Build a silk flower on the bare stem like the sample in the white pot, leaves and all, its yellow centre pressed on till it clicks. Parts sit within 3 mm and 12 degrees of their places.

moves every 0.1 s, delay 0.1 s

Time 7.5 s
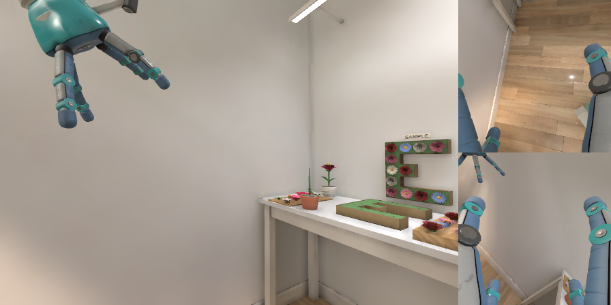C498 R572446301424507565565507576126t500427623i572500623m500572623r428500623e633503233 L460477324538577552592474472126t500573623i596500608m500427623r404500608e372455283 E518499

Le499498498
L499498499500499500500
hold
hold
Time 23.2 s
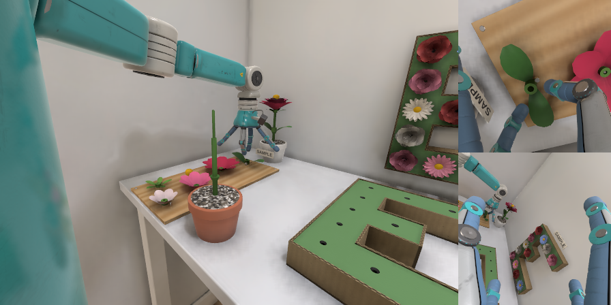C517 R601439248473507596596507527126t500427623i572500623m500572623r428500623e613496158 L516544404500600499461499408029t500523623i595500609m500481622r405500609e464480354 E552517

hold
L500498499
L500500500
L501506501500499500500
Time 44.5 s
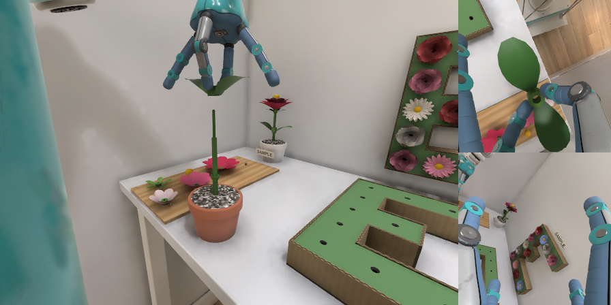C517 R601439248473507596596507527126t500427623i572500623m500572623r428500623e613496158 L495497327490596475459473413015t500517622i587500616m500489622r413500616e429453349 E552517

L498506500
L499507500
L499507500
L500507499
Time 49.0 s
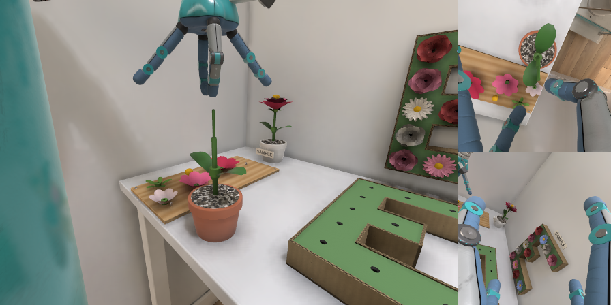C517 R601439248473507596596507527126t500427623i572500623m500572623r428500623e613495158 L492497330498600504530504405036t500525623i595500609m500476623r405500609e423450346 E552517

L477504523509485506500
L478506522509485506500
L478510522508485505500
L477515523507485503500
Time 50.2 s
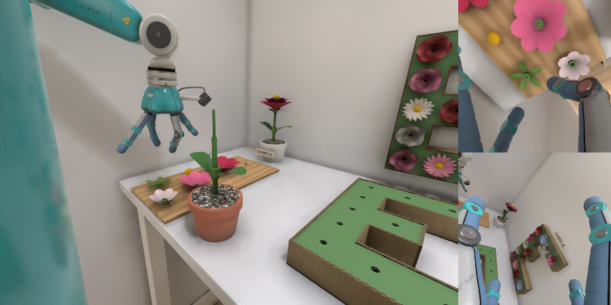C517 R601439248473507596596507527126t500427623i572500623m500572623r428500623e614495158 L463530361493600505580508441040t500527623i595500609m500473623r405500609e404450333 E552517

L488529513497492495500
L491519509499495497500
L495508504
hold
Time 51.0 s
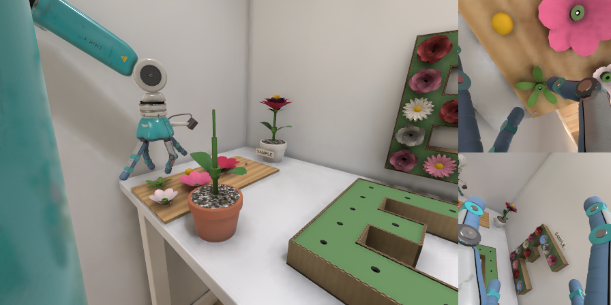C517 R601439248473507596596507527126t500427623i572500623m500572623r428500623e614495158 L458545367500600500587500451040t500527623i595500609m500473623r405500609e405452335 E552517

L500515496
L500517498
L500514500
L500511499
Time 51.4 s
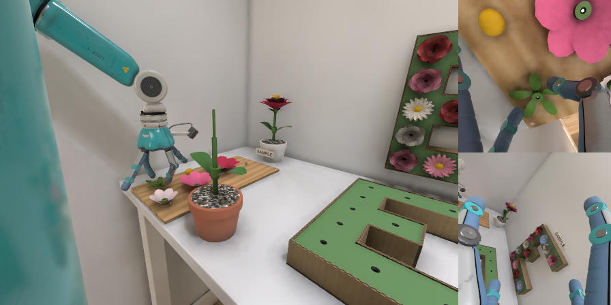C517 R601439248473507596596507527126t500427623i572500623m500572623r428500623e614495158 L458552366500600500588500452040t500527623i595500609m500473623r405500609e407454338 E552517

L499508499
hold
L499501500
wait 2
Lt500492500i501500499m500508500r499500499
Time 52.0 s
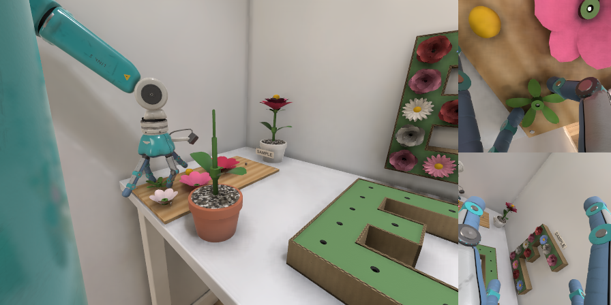C517 R601439248473507596596507527126t500427623i572500623m500572623r428500623e614496158 L458554366500600500588500452040t500527623i595500609m500474623r405500609e407455338 E552517

L498501500t500488500m500511500
Lt500492500m500507500
L498501500t500499499i501500499m500502499r499500499
L499501500t500499499i500500499m500503499r500500499
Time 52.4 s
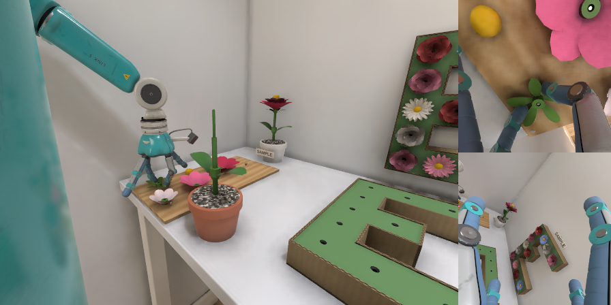C517 R601439248473507596596507527126t500427623i572500623m500572623r428500623e613496158 L458554366500600500588500452025t500519623i595500610m500480623r405500610e407455338 E552517

hold
Li501500499r500500499
L499499500
L499497500
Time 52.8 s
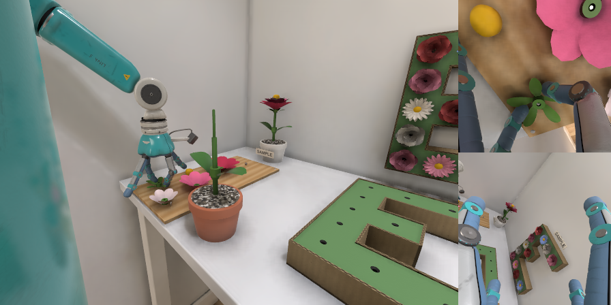C517 R601439248473507596596507527126t500427623i572500623m500572623r428500623e613495158 L458554366500600500588500452025t500519623i592500612m500481623r409500613e407455338 E552517

L500494500
L500490499i502500498
L500487499
L500485500
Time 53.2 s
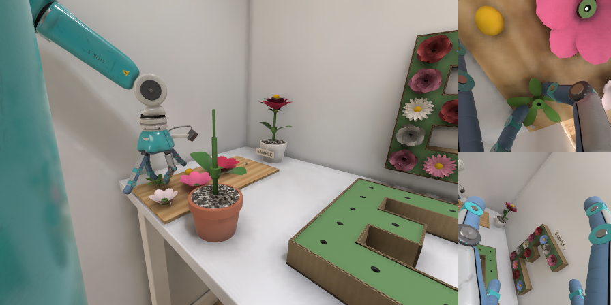C517 R601439248473507596596507527126t500427623i572500623m500572623r428500623e614495158 L458550366500600500588500452024t500519623i592500612m500481623r409500613e406454337 E552517

L500485500
L499487500
L499492500
hold
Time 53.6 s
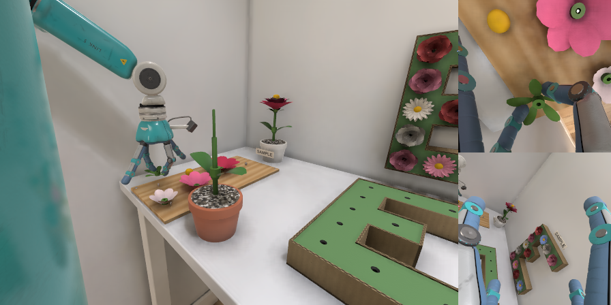C517 R601439248473507596596507527126t500427623i572500623m500572623r428500623e614495158 L457546366500600500588500452024t500519623i592500613m500482623r409500613e405452335 E552517

hold
L508489492500505500500
L517478484500510501500
L523469479500515501500
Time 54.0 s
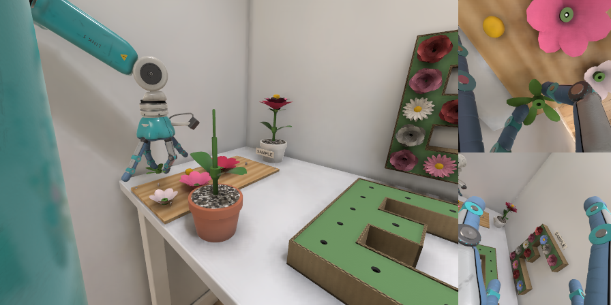C517 R601439248473507596596507527126t500427623i572500623m500572623r428500623e614495158 L461541363499600500584500446024t500519623i591500613m500482623r409500613e405451335 E552517

L526464476499518501500
L528462474499519501500
L528462474500518501500
L528462474500518501500
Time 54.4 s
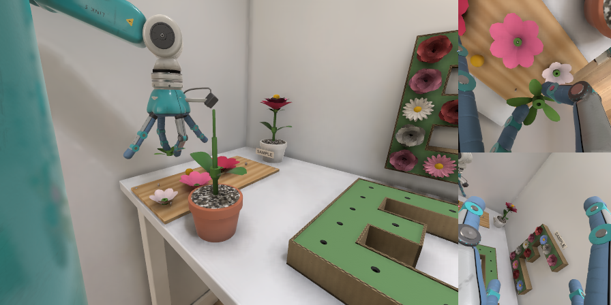C517 R601439248473507596596507527126t500427623i572500623m500572623r428500623e614495158 L473525352498600500566502425024t500519623i591500613m500482623r409500613e406450336 E552517

L528463473499519501500
L528463473499519501500
L528463474500518501500
L527464475500518501500
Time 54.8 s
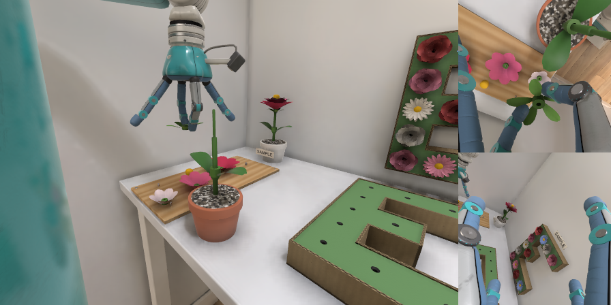C517 R601439248473507596596507527126t500427623i572500623m500572623r428500623e614495158 L484511342496600501545502411024t500519623i591500613m500482623r409500613e412451340 E552517

L525466477499517501500e531498515
L520473481499513501500e527498512
L514480486500509500500e520499508
L507490493500505500500
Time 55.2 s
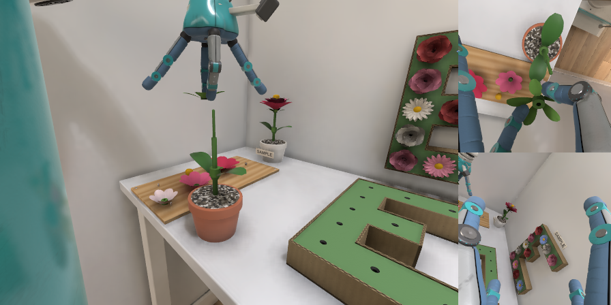C517 R601439248473507596596507527126t500427623i572500623m500572623r428500623e613495158 L494497332495600502522503402024t500519623i591500613m500482623r409500613e426452347 E552517

hold
hold
L499499500
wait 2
L501502494
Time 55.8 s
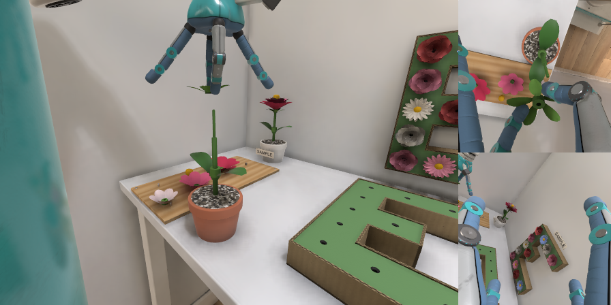C517 R601439248473507596596507527126t500427623i572500623m500572623r428500623e613496158 L495497332495600502521503402024t500519623i591500613m500482623r409500613e427452348 E552517

L503505489
L504505488
L504504490
L502502493
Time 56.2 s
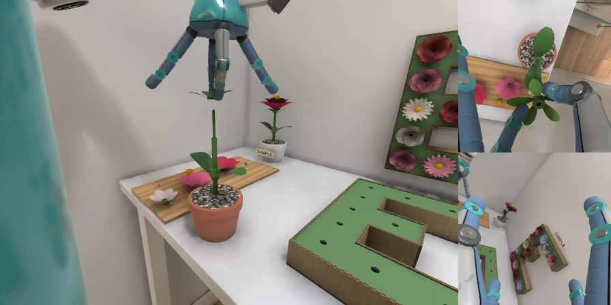C517 R601439248473507596596507527126t500427623i572500623m500572623r428500623e613496158 L496499327495600502521503402024t500519623i591500613m500482623r409500613e430453349 E552517

hold
hold
hold
L499502500
L499505500
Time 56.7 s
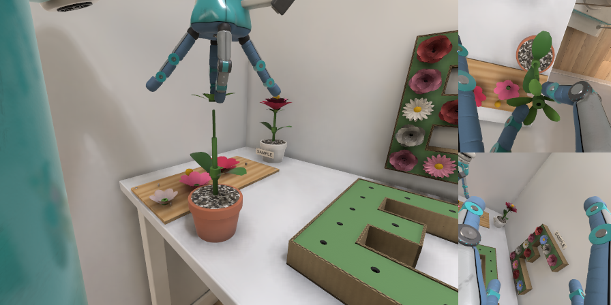C517 R601439248473507596596507527126t500427623i572500623m500572623r428500623e613496158 L496500327495600502521503402024t500519623i591500613m500482623r409500613e430453349 E552517

L499506500
L499505500
L499504500
L499504500
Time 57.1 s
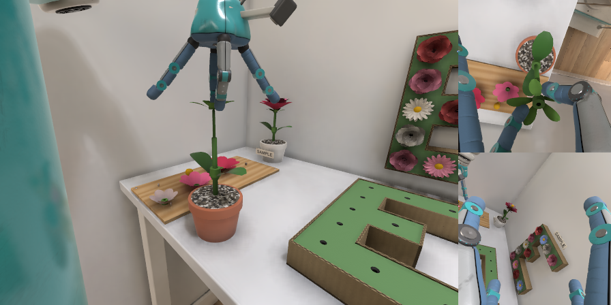C517 R601439248473507596596507527126t500427623i572500623m500572623r428500623e613496158 L496503327495600502521503402024t500519623i591500613m500482623r409500613e430453349 E552517

hold
hold
L500499499
hold
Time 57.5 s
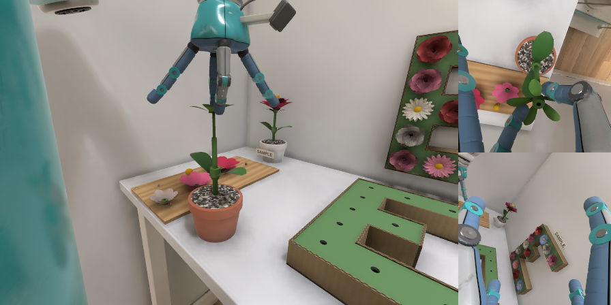C517 R601439248473507596596507527126t500427623i572500623m500572623r428500623e613496158 L496504327495600502521503402024t500519623i591500613m500482623r409500613e430454349 E552517

L499500500
L499504500
L499510499
L499513499
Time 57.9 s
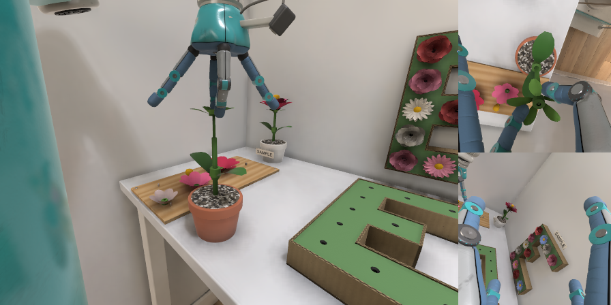C517 R601439248473507596596507527126t500427623i572500623m500572623r428500623e613496158 L496505327495600502521503402024t500519623i591500613m500482623r409500613e430454349 E552517

L500513499
L499512499
L499511500
L499506500
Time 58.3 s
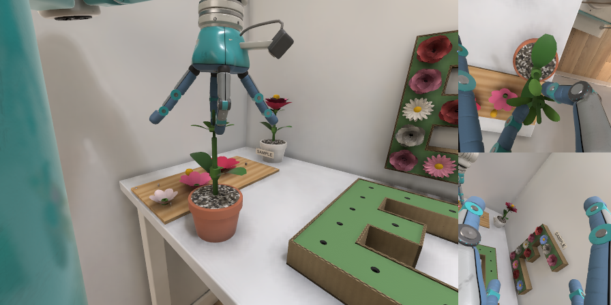C517 R601439248473507596596507527126t500427623i572500623m500572623r428500623e613496158 L496511327495600502521503402024t500519623i591500613m500482623r409500613e430456350 E552517

hold
hold
Li502500498r497500498
Lt500499500i501500499m500501500r499500499
Lt500501500i501500500m500499500r501500500
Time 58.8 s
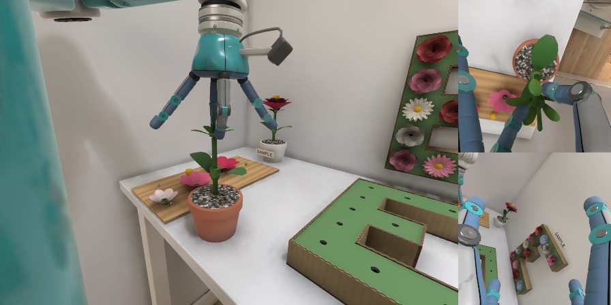C517 R601439248473507596596507527126t500427623i572500623m500572623r428500623e613496158 L496513327495600502521503402024t500519623i590500614m500482623r408500612e430457350 E552517

Lt500502500m500498500r501500501
Lt500504500m500496500
Lt500504500i501500500m500496500
Li499500501m500496500
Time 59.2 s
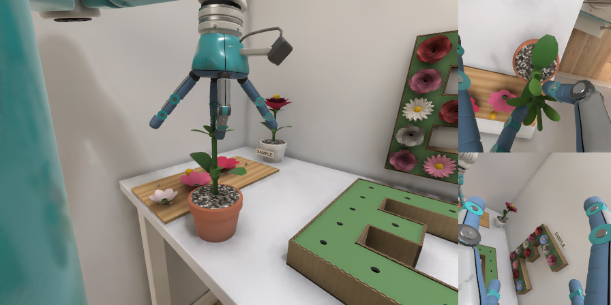C517 R601439248473507596596507527126t500427623i572500623m500572623r428500623e613496158 L496513327495600502521503402030t500522623i592500612m500479623r409500613e430457350 E552517

Lt500502500i499500501m500497500
Li499500500m500499500
L500497500i501500499
L500494500i501500499
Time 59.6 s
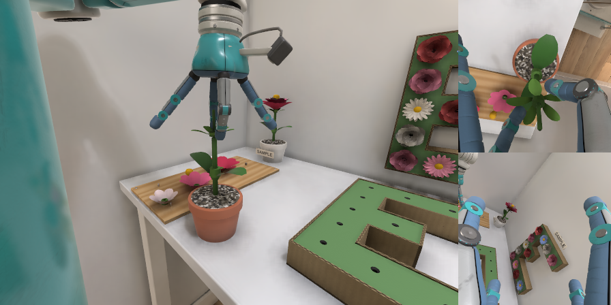C517 R601439248473507596596507527126t500427623i572500623m500572623r428500623e613496158 L496512327495600502521503402034t500524623i589500614m500477623r409500613e430457350 E552517

L499486499500497499500t500499500i503500497r499500499
L498477499500494498500t500499500i505500496r497500497
L497472499499491498500t500500501i504500497m500499500r496500496
L496472499499488497500t500501500r494500495
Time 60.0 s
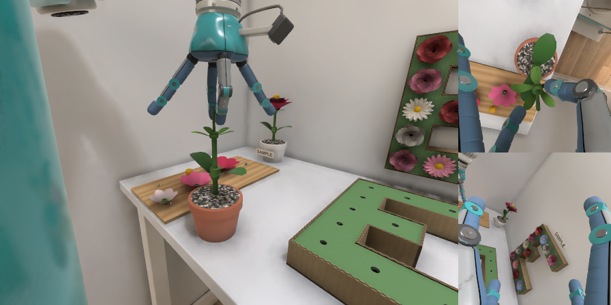C517 R601439248473507596596507527126t500427623i572500623m500572623r428500623e613496158 L496504327497600501529502404034t500523623i591500613m500476623r409500613e428454349 E552517

L497478499499489497500i504500497
L497484499500492498500i504500497
L498491500
L499497500500499500500
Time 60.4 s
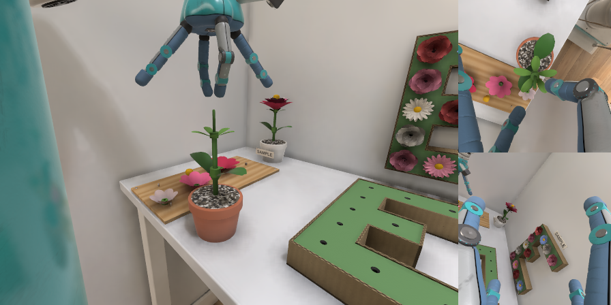C517 R601439248473507596596507527126t500427623i572500623m500572623r428500623e613496158 L495497327500600500540500408035t500524623i595500610m500476623r404500609e425452347 E552517

hold
Li501500499
hold
Lt500507503i497500503m500493503r503500503
Lt500523505i490500508m500478505r511500508
Lt500535503i482500512m500462502r518500512
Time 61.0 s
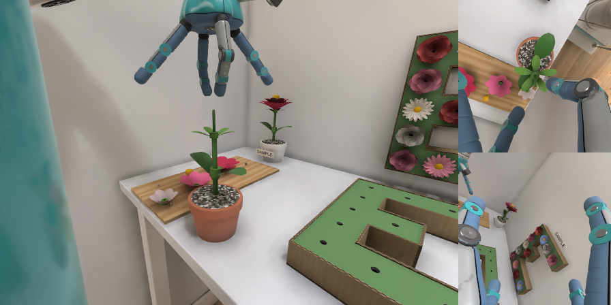C517 R601439248473507596596507527126t500427623i572500623m500572623r428500623e613496158 L495497327500600500540500409052t500533626i593500611m500468626r407500612e425452347 E552517

Lt500538497i480500511m500460497r520500511
Lt500527495i485500507m500472495r514500507
Lm500485496
hold
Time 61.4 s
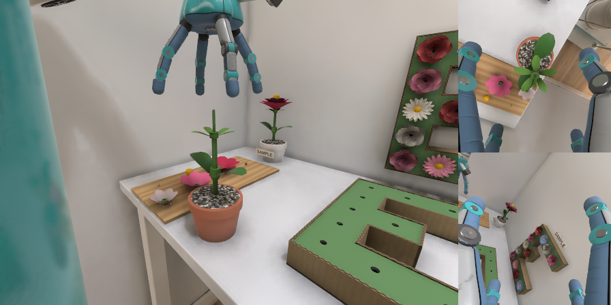C517 R601439248473507596596507527126t500427623i572500623m500572623r428500623e613496158 L495497327500600500540500409126t500571623i574500622m500430624r426500622e425452347 E552517

Li499500501
hold
L500499501501500500500t500495500i494500500m500504500r505500500
L500501512505500500500t500489501i490500501m500509501r510500501
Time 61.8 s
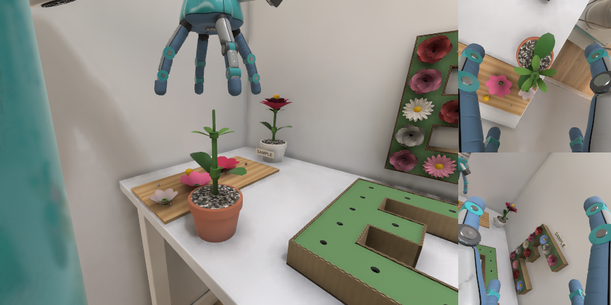C517 R601439248473507596596507527126t500427623i572500623m500572623r428500623e613496158 L495497327500600501540500409126t500572623i571500623m500429623r429500623e426452347 E552517

L500503524510500500500t500489503i485500504m500515504r515500504
L499506535514501500500t500499500i499500500m500501500r502500500
L499508542517501500500t500500499i499500499m500501499r502500499
L500510544518501500500m500498498r499500498
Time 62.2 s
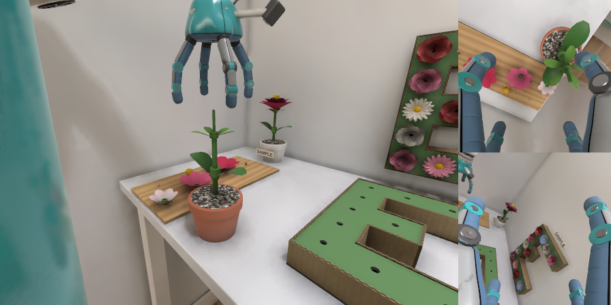C517 R601439248473507596596507527126t500427623i572500623m500572623r428500623e613496158 L495500342500598520539518410114t500564624i563500625m500437625r438500624e424453347 E552517

L500511542519501500500t500498499i499500499m500501499r501500499e497501499
L500514540519501500500t500495501i493500501m500507501r508500501
L500517538517501500500t500479501i471500500m500529501r530500500
L499523537508501500500t500496501i495500501m500504501r505500501
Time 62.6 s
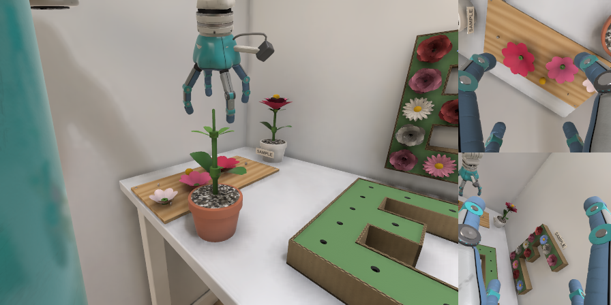C517 R601438248473507596596507527126t500427623i572500623m500572623r428500623e614495158 L496507360500589545538542418096t500556625i553500625m500446625r448500625e423454347 E552517

L499527537499501500500t500506499i509500499m500492498r490500499
L500530535490501500500i516500498r483500498
L500534532484502500500
L500537530482501500500t500502499
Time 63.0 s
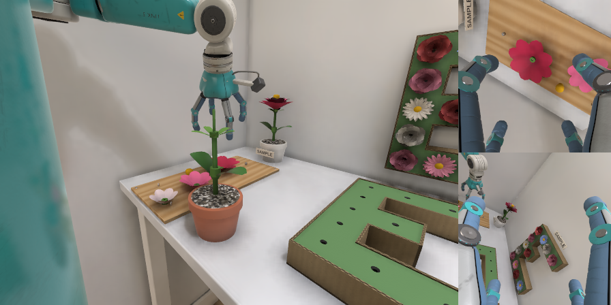C517 R601438248473507596596507527126t500427623i572500623m500572623r428500623e614495158 L496521376501594533537531412108t500561624i560500624m500440624r440500624e424459348 E552517

L499540528482501500500
L499540525483501500500
L499537522485501500500
L500528517488501500500
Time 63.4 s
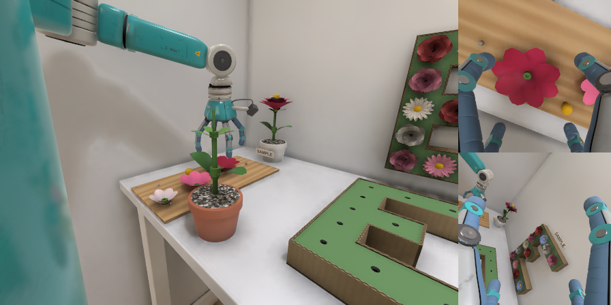C517 R601438248473507596596507527126t500427623i572500623m500572623r428500623e614495158 L496539386501600508535507407110t500562623i561500623m500438623r438500623e431468352 E552517

L499519512492501500500
L499509506496500500500
hold
hold
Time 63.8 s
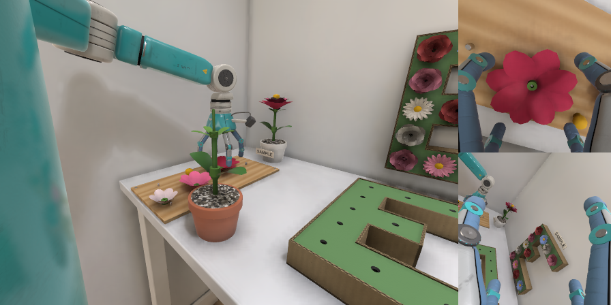C517 R601438248473507596596507527126t500427623i572500623m500572623r428500623e614495158 L496544390500600500535499406110t500562623i562500623m500438623r438500623e435472353 E552517

hold
hold
L500498500
hold
L500498500
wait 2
L498506501
L498514503500500501500
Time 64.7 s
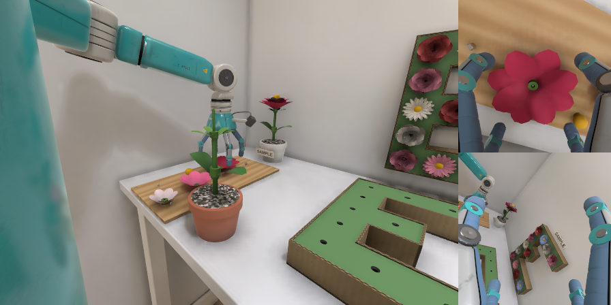C517 R601438248473507596596507527126t500427623i572500623m500572623r428500623e614495158 L496544390501600500535500406110t500562623i562500623m500438623r438500623e435472354 E552517

L498515502
L499511500
L499508499
L499506500
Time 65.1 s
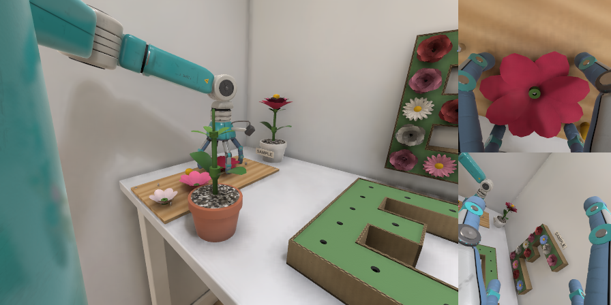C517 R601438248473507596596507527126t500427623i572500623m500572623r428500623e613495158 L496551391499600500535500406110t500562623i562500623m500438623r438500623e437475354 E552517

L500503500
hold
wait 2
Lt500492500i492500500m500508500r509500500
Li488500500m500512500r512500500
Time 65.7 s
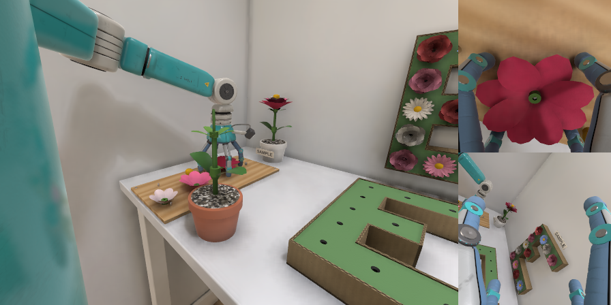C517 R601438248473507596596507527126t500427623i572500623m500572623r428500623e614495158 L496552391499600500535500406110t500561623i561500623m500439623r439500623e437476354 E552517

Lt500494500r505500500
Lt500496500i495500500m500505500r505500500
Lt500502500i497500500m500502500r504500500
Lt500501500i497500500m500503500r506500500
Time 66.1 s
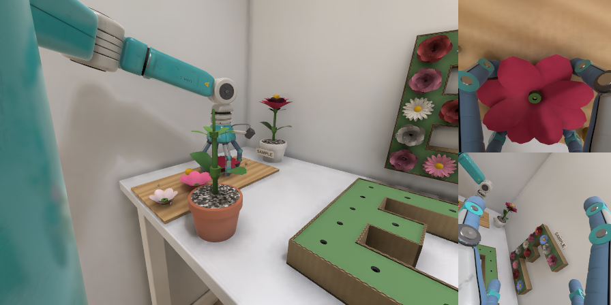C517 R601438248473507596596507527126t500427623i572500623m500572623r428500623e614495158 L496552391499600500535500406091t500554623i551500623m500449623r447500623e437476354 E552517

Lt500497500i499500500m500501500r501500500
Lt500497500i497500500m500503500r503500500
Lt500496500i497500500m500504500r503500500
Li501500500m500499500r499500500
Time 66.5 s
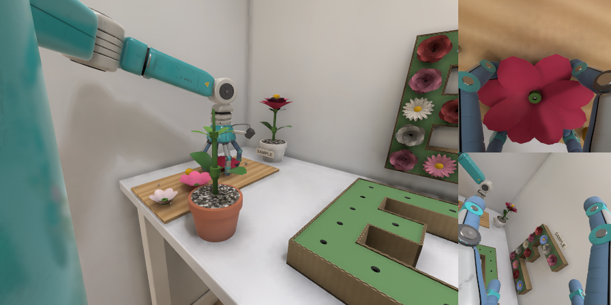C517 R601438248473507596596507527126t500427623i572500623m500572623r428500623e614495158 L496552391499600500535500406087t500552623i548500623m500452623r452500623e437476354 E552517

hold
L499497500
L499494500t500499500
L500491499
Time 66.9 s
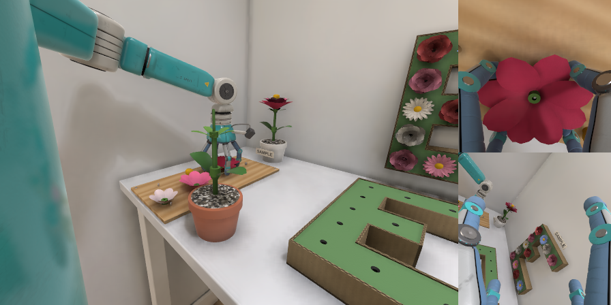C517 R601438248473507596596507527126t500427623i572500623m500572623r428500623e613495158 L496552391499600500535500406087t500551623i549500623m500451623r451500623e437476354 E552517

L500488499
L500486500t500499500
L500485500
L499486499t500499500
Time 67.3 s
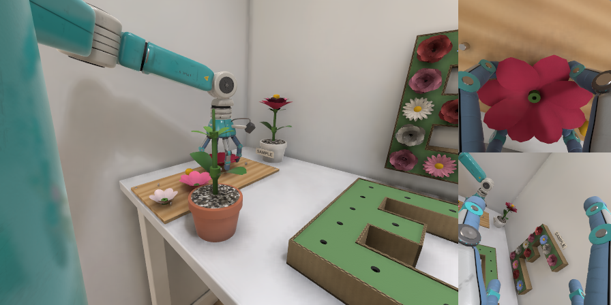C517 R601438248473507596596507527126t500427623i572500623m500572623r428500623e614495158 L496547391500600500535500406087t500550623i549500623m500450623r451500623e436473354 E552517

L499490499
Lt500499500
hold
hold
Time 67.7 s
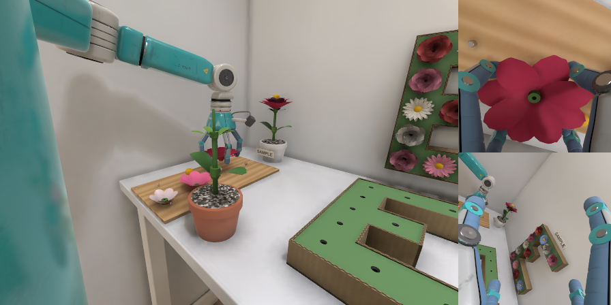C517 R601438248473507596596507527126t500427623i572500623m500572623r428500623e614495158 L496544391499600500535500406086t500550623i549500623m500450623r451500623e436472354 E552517

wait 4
L499487491
L499474481m500501500
L499464474501499500500
L500460469
